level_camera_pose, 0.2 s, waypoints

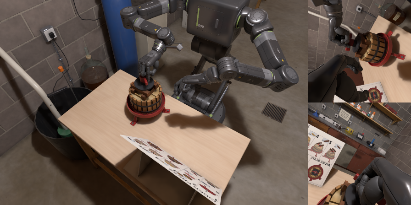R -50 678 691, -17 89 -43, -64 -43 -64, 0, tips 21 44 80, 17 47 124, 6 44 75, -10 40 66, -22 39 60. L 115 697 597, -36 87 -34, 82 12 -56, 51, tips 15 -14 124, 24 -80 125, 6 -80 125, -10 -40 66, -22 -39 60. Base. Camera 949, -2 78 63, 100 3 0
R487670423483589457436457436000t500500500i500500500m500500500r500500500l500500500 L529674399464587466582512444051t500500500i500500500m500500500r500500500l500500500 B500500500

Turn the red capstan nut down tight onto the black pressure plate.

R477670421483588457436456437000i499503501r500500501l500500501 Lt500501500
